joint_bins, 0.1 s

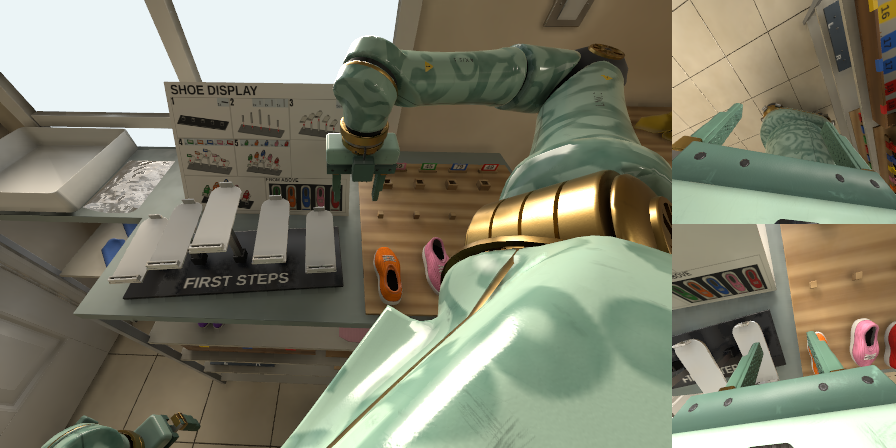R joints 138 86 -121 139 -127 114 62, 349 -358 972, 8 -8 -99, -75 -67 -1, 62. L joints 7 -3 -11 106 42 -129 56, 376 166 660, 0 0 -100, 0 -100 0, 110. Torso joints 266. Base. Head -50 49. Camera 146 -60 1298, 42 -50 -76, -76 -65 0

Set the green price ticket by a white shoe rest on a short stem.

125 145 133 124 115 137 104 144 128 128 128 128 128 128 128 255 128 128 128 128 128 128
